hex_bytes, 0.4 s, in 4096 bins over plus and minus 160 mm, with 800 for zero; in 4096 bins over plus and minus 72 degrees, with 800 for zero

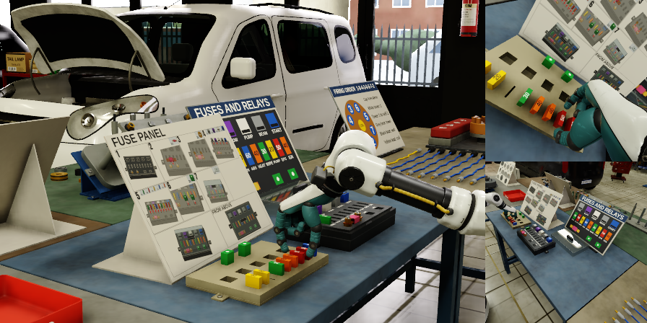R 109 408 1229, 0 100 0, -83 0 56, 24, tips 15 20 124, 15 75 125, 7 43 74, -10 40 66, -21 39 59. Base. Camera 457, 0 19 98, 100 -1 0

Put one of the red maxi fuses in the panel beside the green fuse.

7FB7F984F800800800D0D7FF83A7FF8017BC7FF800800800800800800800800800800800800
